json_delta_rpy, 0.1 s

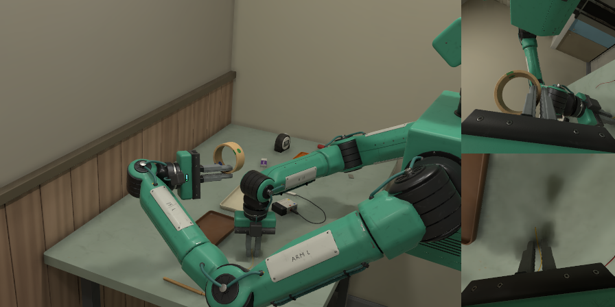R 536 9 13, 0 -1 -100, -84 -54 0, 12. L 563 129 301, -67 -75 -1, -14 14 -98, 8. Camera -55 1201 891, 45 -80 -40, -86 -51 5

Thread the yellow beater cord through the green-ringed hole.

{"right": {"grip": 0.13}, "left": {"grip": 0.00}}
